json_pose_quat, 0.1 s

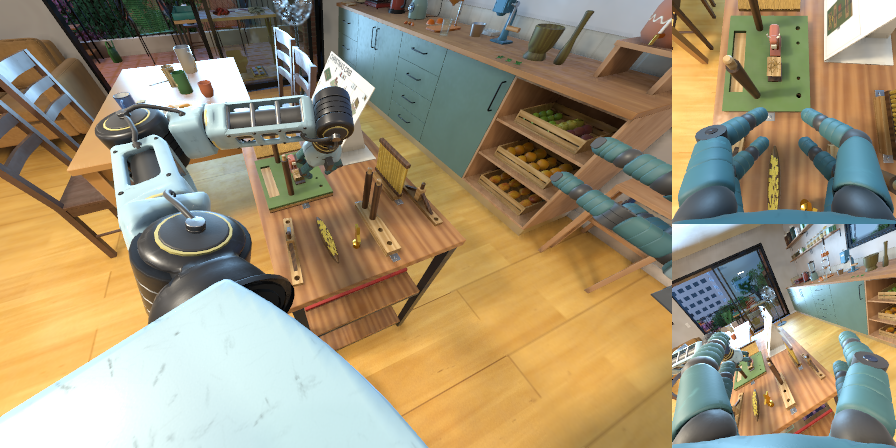R 439 5 386, 58 81 -7, 73 -56 -38, 112, tips 19 -66 131, 19 66 131, -19 66 131, -19 -66 131. L 395 478 169, 16 51 -84, 95 -32 -1, 34, tips 18 25 131, 19 -25 131, -19 -25 131, -19 25 131. Base. Head 49 50. Camera 103 60 540, 42 49 -77, 76 -65 0
{"right": {"position": [0.439, 0.005, 0.386], "rotation": [0.423, -0.704, -0.201, -0.534], "gripper": 0.112, "thumb": [0.019, -0.066, 0.131], "index": [0.019, 0.066, 0.131], "middle": [-0.019, 0.066, 0.131], "ring": [-0.019, -0.066, 0.131]}, "left": {"position": [0.395, 0.478, 0.169], "rotation": [0.167, -0.779, -0.560, -0.226], "gripper": 0.034, "thumb": [0.018, 0.025, 0.131], "index": [0.019, -0.025, 0.131], "middle": [-0.019, -0.025, 0.131], "ring": [-0.019, 0.025, 0.131]}, "base": [0.000, 0.000, 0.000], "head": [0.861, 0.874]}

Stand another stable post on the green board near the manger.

{"left": {"position": [0.412, 0.442, 0.173], "rotation": [0.144, -0.827, -0.485, -0.244], "gripper": 0.033}}
